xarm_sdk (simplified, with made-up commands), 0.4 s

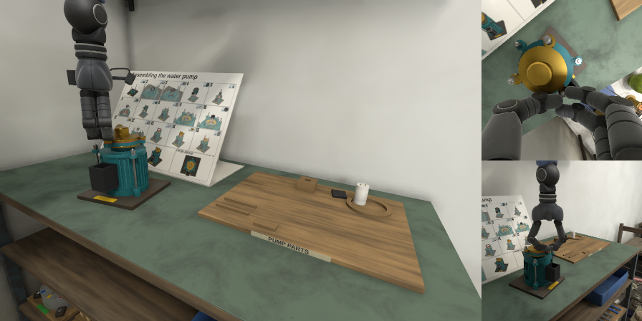R 622 -51 162, 0 0 -100, -79 -61 0, 0, tips 0 -10 158, 15 14 161, -15 0 156. Base. Camera 141 -498 303, 93 20 -30, 22 -97 4
arm.set_servo_cartesian([622.2, -51.3, 161.8, 179.9, 0.3, -52.3])
arm.set_gripper_position(0)
arm.move_thumb(0.0, -9.6, 158.1)
arm.move_index(15.2, 13.7, 161.1)
arm.move_middle(-15.2, 0.3, 156.3)
base.move(0.0, 0.0, 0.0)

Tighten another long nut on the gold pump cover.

arm.set_servo_cartesian([623.2, -52.2, 161.4, 179.9, -0.1, -54.3])
arm.move_thumb(0.0, -10.6, 158.7)
arm.move_index(15.2, 14.4, 161.8)
arm.move_middle(-15.2, 1.5, 156.4)
